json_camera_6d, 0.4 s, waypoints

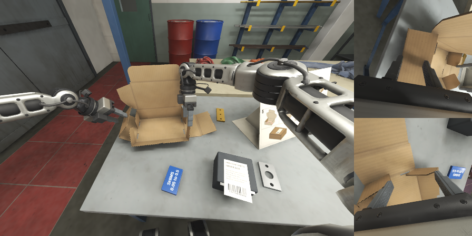R 49 4 551, 2 92 39, 13 38 -91, 94. L -262 -1 542, 40 28 87, 86 -44 -26, 46. Base. Head -8 44. Camera 475, 0 -72 -69
{"right": {"position": [0.049, 0.004, 0.551], "rotation": [0.991, -0.068, 0.114, 0.132, 0.385, -0.914], "gripper": 0.094}, "left": {"position": [-0.262, -0.001, 0.542], "rotation": [-0.314, -0.852, 0.420, 0.859, -0.443, -0.257], "gripper": 0.046}, "base": [0.000, 0.000, 0.000], "head": [-0.139, 0.767]}

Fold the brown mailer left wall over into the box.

{"right": {"position": [0.051, 0.018, 0.550], "rotation": [0.991, -0.061, 0.118, 0.133, 0.517, -0.846], "gripper": 0.110}, "left": {"position": [-0.262, -0.001, 0.542], "rotation": [-0.313, -0.852, 0.420, 0.859, -0.443, -0.257], "gripper": 0.046}, "base": [0.000, 0.000, 0.000], "head": [-0.140, 0.765]}
